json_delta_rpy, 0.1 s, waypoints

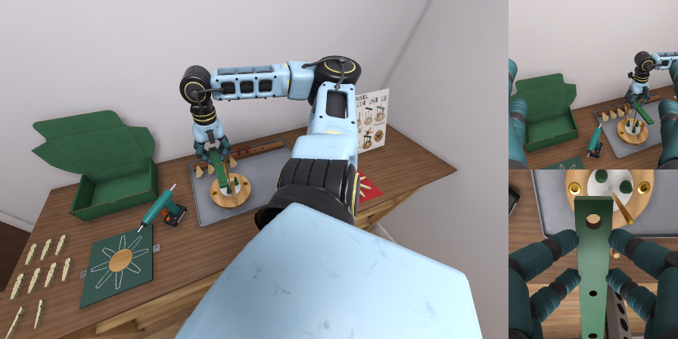R 385 -363 264, -1 0 -100, -66 -75 1, 21, tips 19 -18 130, 19 19 130, -19 18 130, -19 -19 130. L 349 135 685, 47 -88 -7, -88 -47 -1, 112, tips 19 66 131, 19 -66 131, -19 -66 131, -19 66 131. Base. Head -63 49. Camera 89 -70 655, 30 -58 -76, -89 -46 0

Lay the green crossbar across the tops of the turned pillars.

{"right": {"position": {"x": 9.4, "y": -39.5, "z": -10.1}, "grip": 0.05, "thumb": {"thumb_x": 0.0, "thumb_y": 7.0, "thumb_z": -2.0}, "index": {"index_x": 0.0, "index_y": -15.0, "index_z": -6.0}, "middle": {"middle_x": 0.0, "middle_y": -13.0, "middle_z": -4.1}, "ring": {"ring_x": 0.0, "ring_y": 14.0, "ring_z": -5.1}}, "left": {"position": {"x": 0.1, "y": -0.4, "z": 0.0}}, "base": {"forward": 0.5, "left": 0.1, "turn_left": 0.0}, "head": {"pan": 0.2, "tilt": -0.1}}
